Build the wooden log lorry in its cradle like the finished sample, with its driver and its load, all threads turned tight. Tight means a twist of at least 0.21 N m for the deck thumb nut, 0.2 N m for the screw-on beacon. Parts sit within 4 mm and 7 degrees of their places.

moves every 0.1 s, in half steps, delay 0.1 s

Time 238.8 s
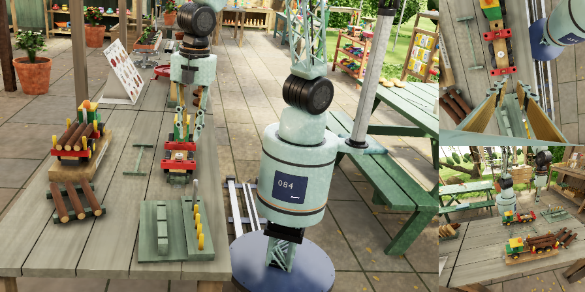C524 R486619539499600502598501479029e549443581

R513510425496460499500
R513510425496462499500
R515508425496462497500
R513510425496462497500
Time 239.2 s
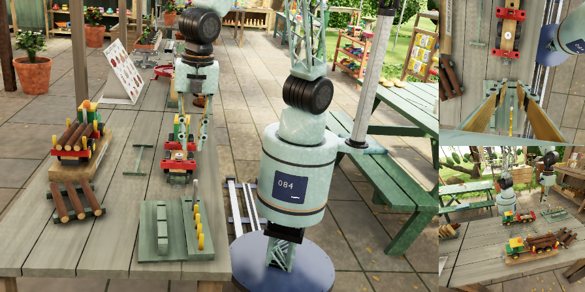C524 R489621524499600502600501508029e547445572

R513510425496462497500
R512510427496466499500
R512514431496474499500
R512516439496482497500
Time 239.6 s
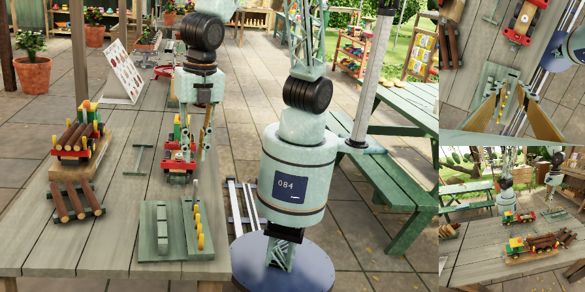C524 R491622508499600502594500534029e546448563

R508520453496490497500
R507518469496496499500
R505518483
R502516490
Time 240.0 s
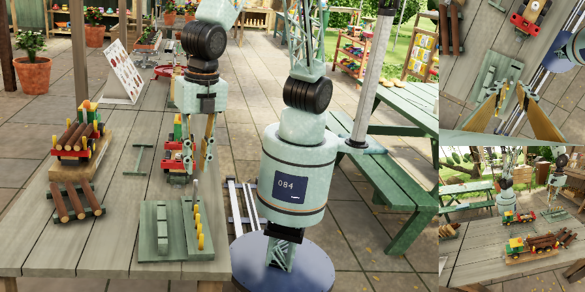C524 R493626499500600501592500540029e544451555

R501512494
R500508498
R500504500
hold
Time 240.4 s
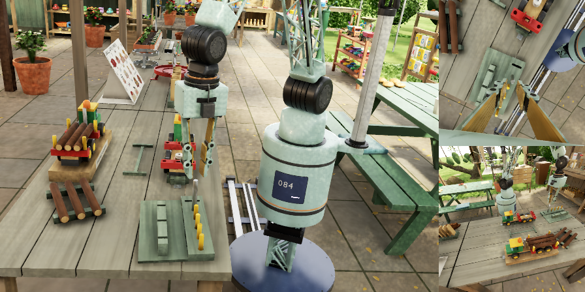C524 R493628498500600500592500540029e542452554

hold
R502518498
R505534497498498500500
R503546496
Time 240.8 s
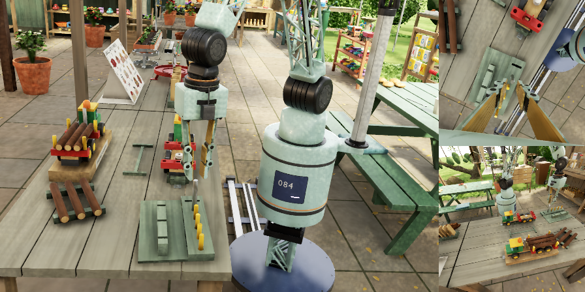C524 R494631498500600500592500540029e542453553

R502544500
R500536500
R500522500
R500508500
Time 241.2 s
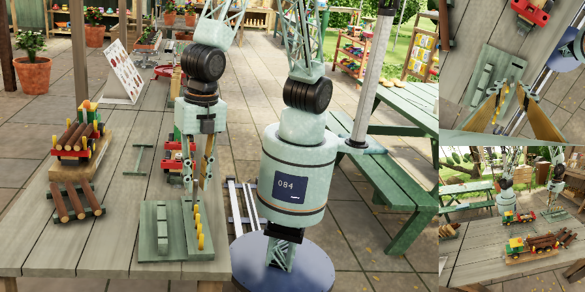C524 R494640497500600500591500540029e537456547

hold
hold
R500500500500500500470
hold
hold
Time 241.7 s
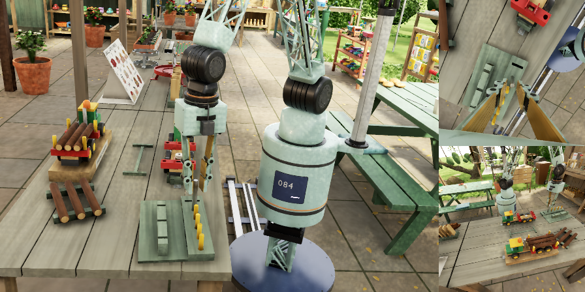C524 R494640497500600499591500540029e536457547

hold
hold
hold
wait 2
R500484500
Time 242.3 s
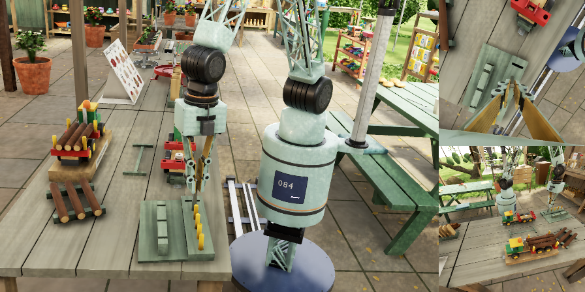C524 R494640497500600499591500540012e536457547

R500466502
R498446512500502500500
R496434526500504500500
R491432553500506500500
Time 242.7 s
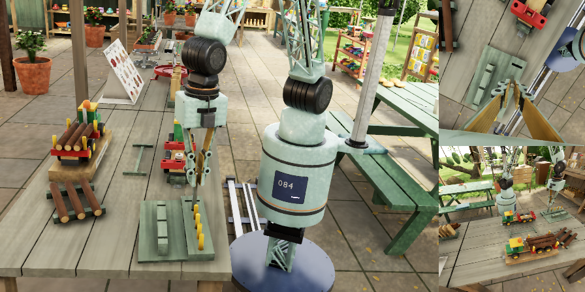C524 R494634498500600499592501540012e540454551

R485440577502508498500
R482456594502510498500
R481466602504512499500
R480476606504512501500
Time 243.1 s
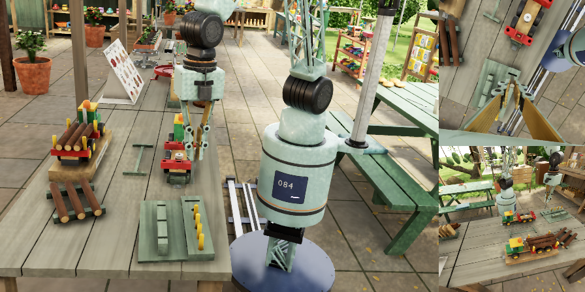C524 R491621513500600498594501535012e547446568

R478482608506512501500
R480486608506512501500
R480488608506512501500
R479490610506510501500
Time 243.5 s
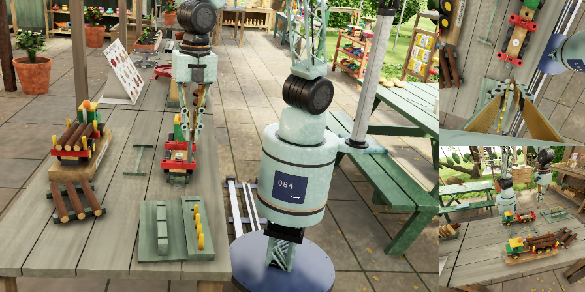C524 R486616536500600497597500526012e551442582

R480490608506510501500
R480490608508512501500
R480492608508512501500
R479498610508512501500
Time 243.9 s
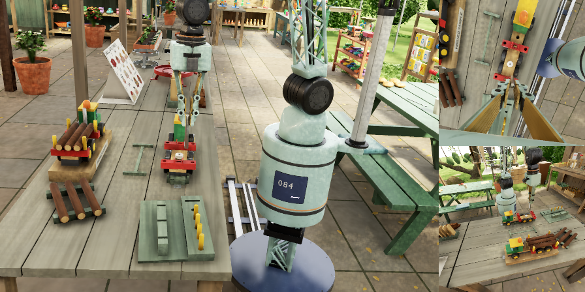C524 R482613560500600496598500518012e554440593

R479504610508512501500
R480514606508512501500
R481522598508510499500
R484532581506508499500
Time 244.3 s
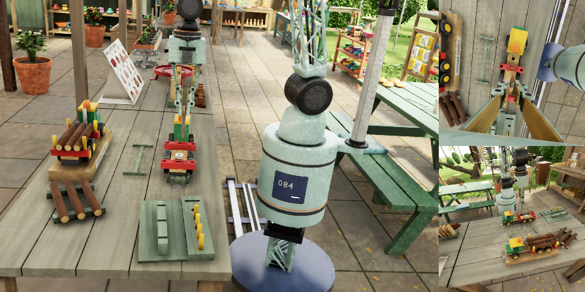C524 R477614583500600497600500509012e553440600

R490538561
R494540537
R497534520
R499526508
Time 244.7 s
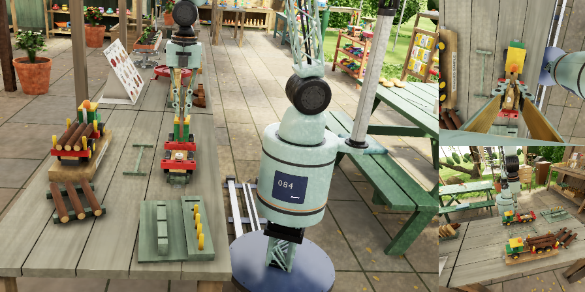C524 R475621597501600498600499505012e544442604

R499518504
R500514502502500502500
R498510502
R500504500
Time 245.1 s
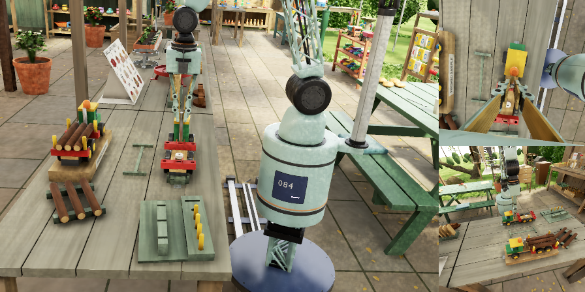C524 R475626598500600500600500505012e540443604

hold
hold
R500510498
R500520498
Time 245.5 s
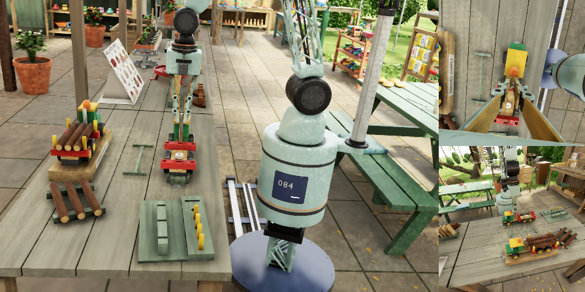C524 R475627598499600500600501505012e540443603

R498526498
R500524500
R500522500
R500518500
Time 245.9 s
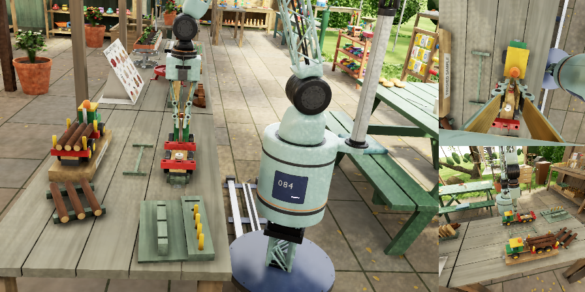C524 R475632598500600500600500505012e534445603

R500510500
hold
hold
R500502500500500500514
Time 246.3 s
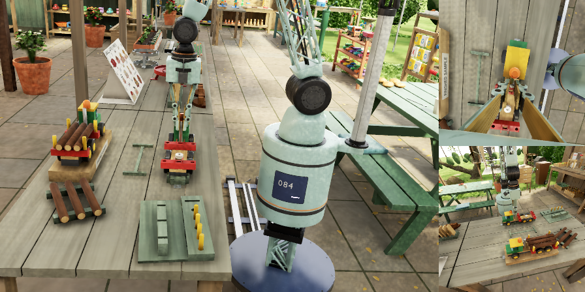C524 R475634598500600500600500505012e532446603

hold
hold
hold
R500490500
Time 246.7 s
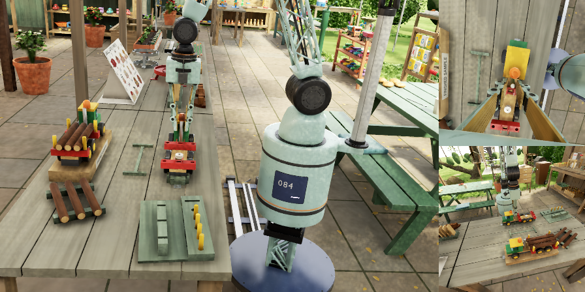C524 R475634598500600500600500505026e532446603

R500474500
R500458498
R501450496
R504458478
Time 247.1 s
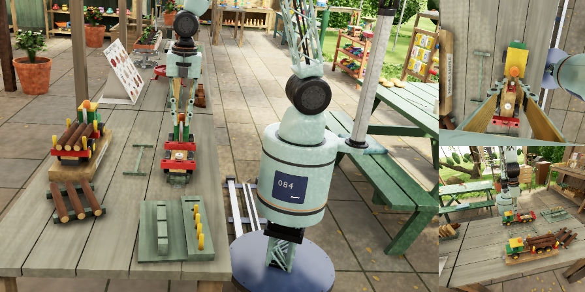C524 R475628597499600500600501505026e537444603

R509476449
R513496421
R516508405500498500500
R517514397498496500500
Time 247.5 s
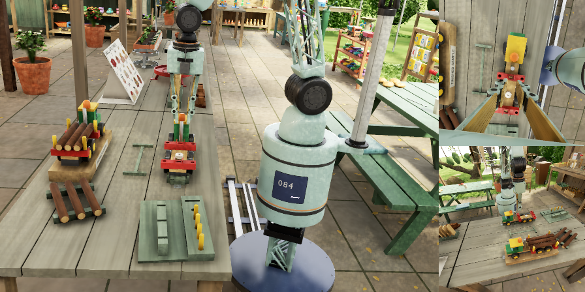C524 R477623585499600501600501505026e544442599

R518516394496496499500
R520516392494496499500
R520516392494496497500
R520516394494496497500
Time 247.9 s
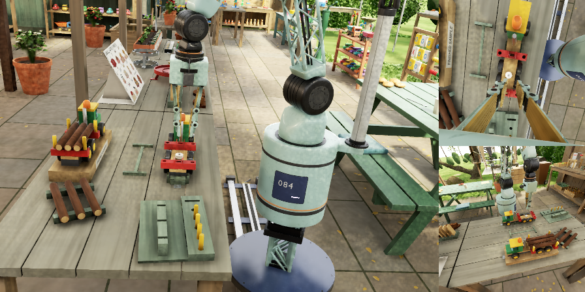C524 R481626562499600502600501508026e543444588

R520516394
R520516394494496499500
R520516392
R522516392494496497500
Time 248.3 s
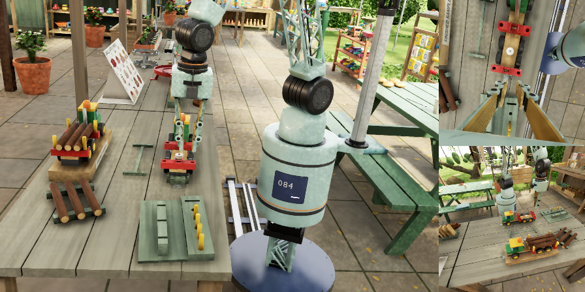C524 R486630536499600503599501510026e540447572

R520518394
R520518394492496497500
R520516392
R518516395494498499500
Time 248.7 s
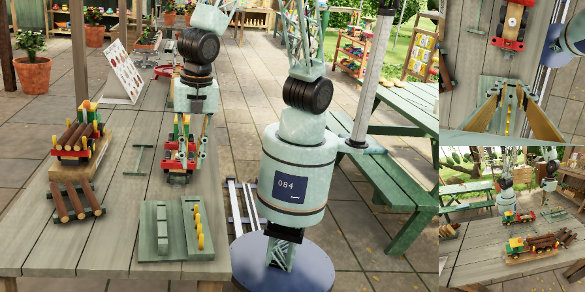C524 R490633516499600502599500513026e539450562

R517516399494496499500
R517516412
R514518427
R509520447
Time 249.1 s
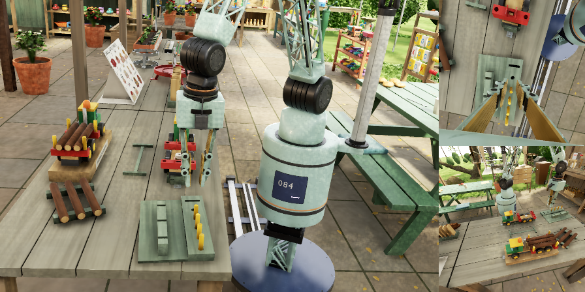C524 R493636496499600502599500515026e539455549

R506520463
R504518476
R503516484
R501514492
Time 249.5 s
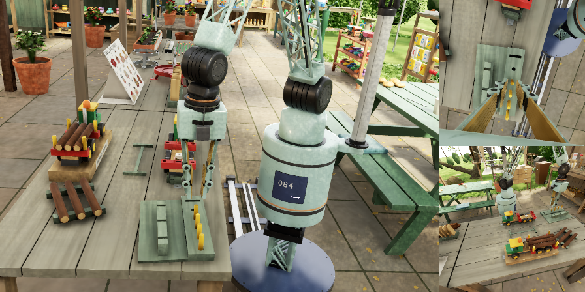C524 R495640488500600501599500515026e537459542

R501510496
R500508500
hold
hold
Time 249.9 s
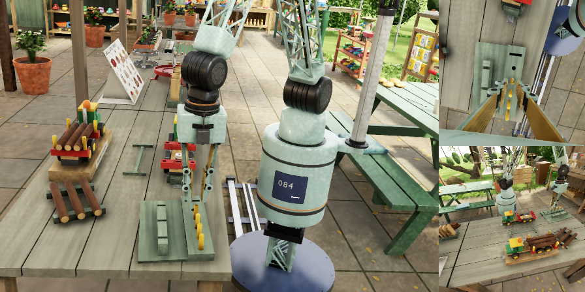C524 R495642488500600500599500515026e536460540

hold
R500516498
R502532498
R502540498
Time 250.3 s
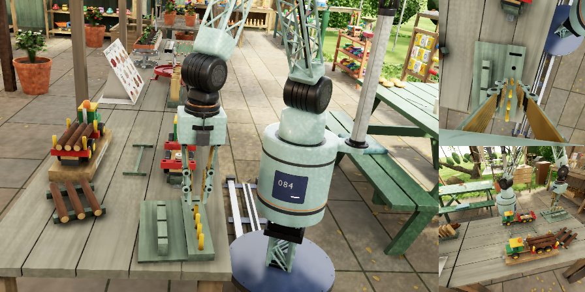C524 R495644488500600500599500515026e535460540

R502536500
R500530500
R500522500
R500510502
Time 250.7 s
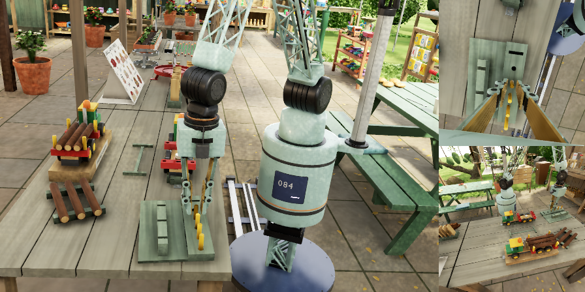C524 R495652487500600500599500515026e532465534

hold
R500500500
R500498498500498500474
R500500500
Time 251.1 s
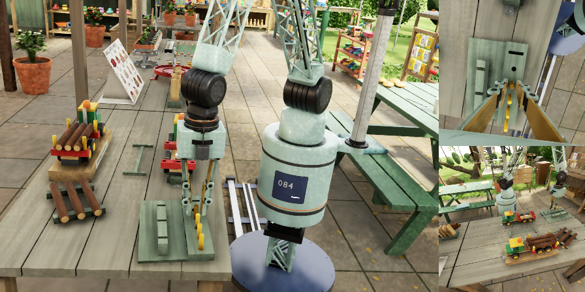C524 R495653488500600499599500515026e531465534

R500500500500500500500
hold
hold
hold
hold
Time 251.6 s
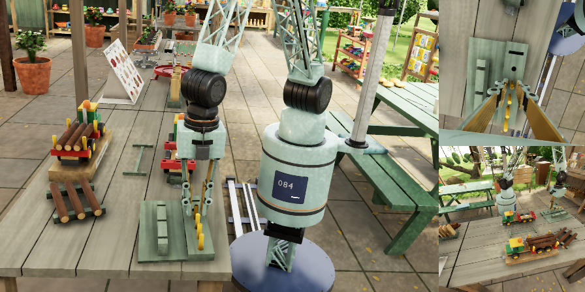C524 R495653488500600500599500515026e531465534

hold
hold
hold
hold
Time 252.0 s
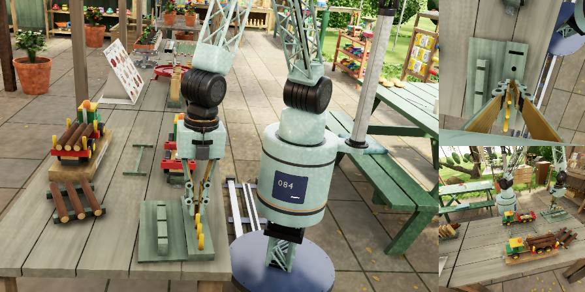C524 R495653488500600500599500515010e531465534

hold
R500484500
R500466502
R498446512
R492436525
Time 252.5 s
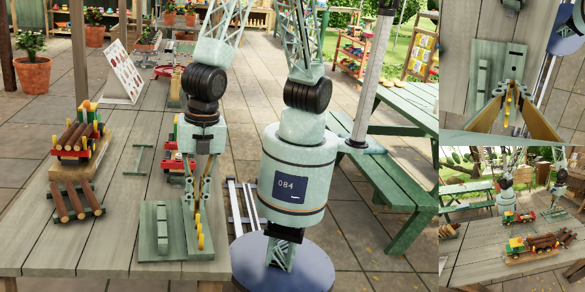C524 R495648488500600499599501515010e533463536

R483434550500502498500
R477442575502504498500
R472456595
R469468600502504500500
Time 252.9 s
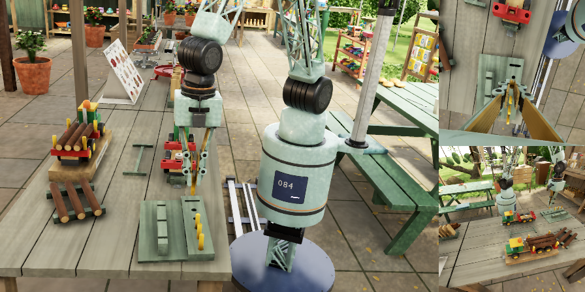C524 R491634501500600498599500514010e538455550

R466478602504504501500
R466484604
R466488604506502501500
R466490606506504501500
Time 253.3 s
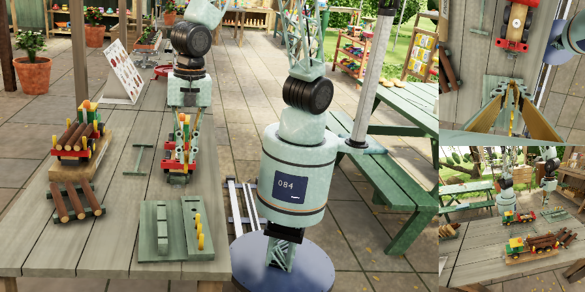C524 R484629523501600497599500512010e538449566

R468490606506504501500
R468492606506504501500
R468492606
R466492606506504503500
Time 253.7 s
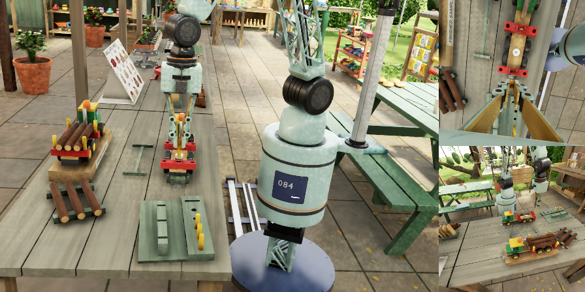C524 R477627546501600497600499509010e537447579

R466492606
R468492604508504501500
R468496602
R469504596506502501500
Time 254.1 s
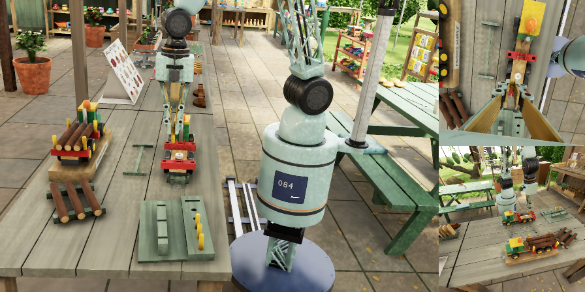C524 R470625568501600497600500506010e536445590

R474512583506502501500
R479518563
R485524542
R491526529
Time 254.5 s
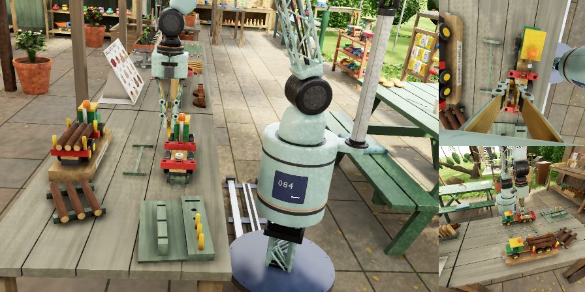C524 R464628585501600498600499505010e532446597

R495524515
R497518508
R500514502
R500510500
